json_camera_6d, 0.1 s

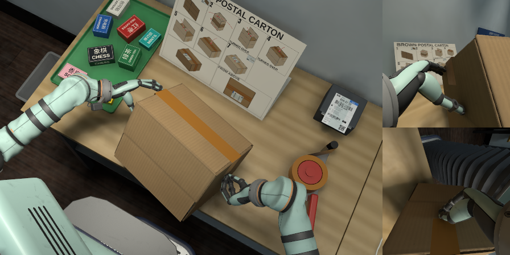R 97 135 1077, -37 -54 76, -62 75 23, 0, tips 13 33 104, 18 39 104, 4 34 100. L -114 -64 1143, 68 61 41, -64 76 -7, 81, tips 12 12 102, 18 -89 104, 3 -90 105. Base. Camera 1245, 1 -35 -94
{"right": {"position": [0.097, 0.135, 1.077], "rotation": [0.690, 0.387, 0.611, -0.623, 0.747, 0.231], "gripper": 0.000, "thumb": [0.013, 0.033, 0.104], "index": [0.018, 0.039, 0.104], "middle": [0.004, 0.034, 0.100]}, "left": {"position": [-0.114, -0.064, 1.143], "rotation": [0.358, 0.220, -0.907, -0.644, 0.762, -0.069], "gripper": 0.081, "thumb": [0.012, 0.012, 0.102], "index": [0.018, -0.089, 0.104], "middle": [0.003, -0.090, 0.105]}, "base": [0.000, 0.000, 0.000]}

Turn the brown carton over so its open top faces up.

{"right": {"position": [0.095, 0.132, 1.081], "rotation": [0.691, 0.382, 0.613, -0.620, 0.750, 0.231], "gripper": 0.000, "thumb": [0.016, 0.060, 0.091], "index": [0.016, 0.025, 0.096], "middle": [0.004, 0.034, 0.102]}, "left": {"position": [-0.111, -0.060, 1.145], "rotation": [0.448, 0.133, -0.884, -0.656, 0.721, -0.224], "gripper": 0.075, "thumb": [0.021, 0.010, 0.102], "index": [0.023, -0.084, 0.105], "middle": [0.003, -0.090, 0.105]}, "base": [0.000, 0.000, 0.000]}
